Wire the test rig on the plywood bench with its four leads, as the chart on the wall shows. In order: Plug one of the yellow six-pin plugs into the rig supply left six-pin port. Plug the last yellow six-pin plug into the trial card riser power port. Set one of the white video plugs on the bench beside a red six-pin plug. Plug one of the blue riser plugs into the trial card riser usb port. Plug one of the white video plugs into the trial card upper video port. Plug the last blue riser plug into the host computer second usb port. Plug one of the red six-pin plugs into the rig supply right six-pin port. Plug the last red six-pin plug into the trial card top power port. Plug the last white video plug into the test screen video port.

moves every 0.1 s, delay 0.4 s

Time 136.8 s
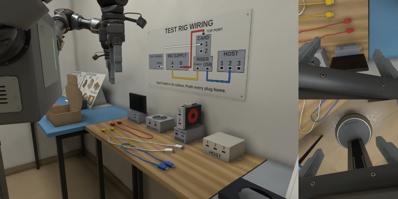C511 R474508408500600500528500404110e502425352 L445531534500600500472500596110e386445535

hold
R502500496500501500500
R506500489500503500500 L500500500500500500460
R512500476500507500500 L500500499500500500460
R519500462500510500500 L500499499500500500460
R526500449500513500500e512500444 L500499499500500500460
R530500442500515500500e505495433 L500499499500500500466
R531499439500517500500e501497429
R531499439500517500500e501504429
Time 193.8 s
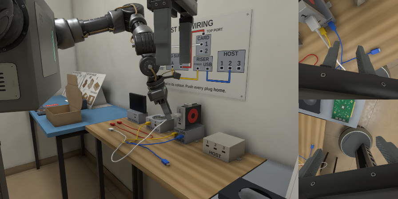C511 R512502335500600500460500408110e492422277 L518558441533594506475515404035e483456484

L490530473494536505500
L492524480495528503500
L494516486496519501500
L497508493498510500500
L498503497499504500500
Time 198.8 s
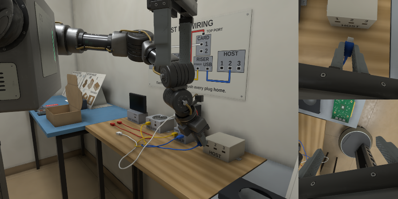C511 R512502335500600500460500408110e492421277 L549577422547581535556503417017e491489443

L502508502
L501503502
L500501500
hold
hold
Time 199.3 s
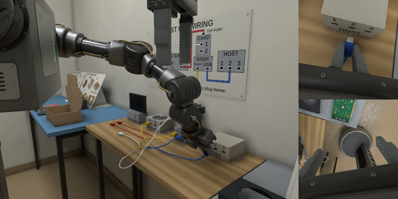C511 R512502335500600500460500408110e492422277 L554586424549579538561500421017e489499440

hold
L500500501498500503500
L501500501495500506500
L502499502492500511500
L502499502489500514500
L502498503487500517500
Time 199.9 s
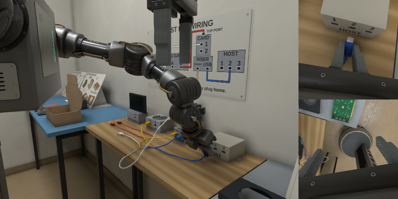C511 R512502335500600500460500408110e492422277 L554586424548580537561500421017e489499440

L503498502487500516500
L505498503489500514500
L507499505493500509500
L509500508497499505500
L511499507499500501500e494507474
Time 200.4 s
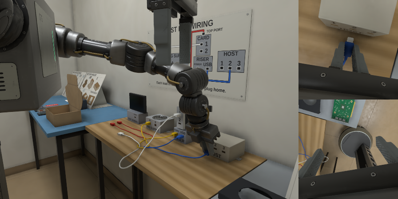C511 R512502335500600500460500408110e492422277 L555586425529593522561500421017e490496443

L515497502499500497500e498499489
L513498506500500498500e503487504
L512500510500500499500e504487506
L513500513e503490507
L511500511e501498503
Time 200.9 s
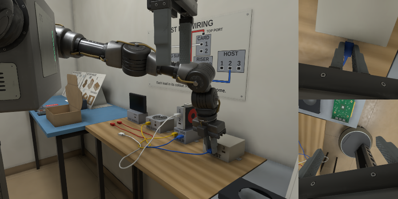C511 R511502335500600500460500408110e492422277 L558585428520597515561500421017e488499432

Le501500502
L507500507
L505500504
L502501502
L500501500e501499503
